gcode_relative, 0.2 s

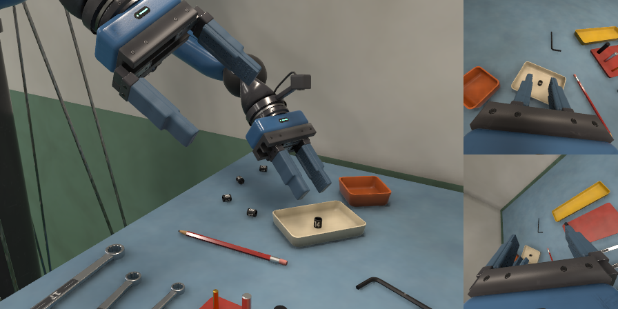R 503 -192 247, 79 4 -61, -28 -86 -42, 94. L 554 33 63, 66 -44 -61, -55 -83 0, 34. Camera 698 -616 371, -36 86 -37, 92 39 0

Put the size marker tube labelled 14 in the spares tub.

T1 G91 G1 X0.2 Y0.0 Z-0.3
T2 G91 G1 X3.8 Y-4.3 Z-4.0 A-0.1 B-0.2 C-0.1 S33.8
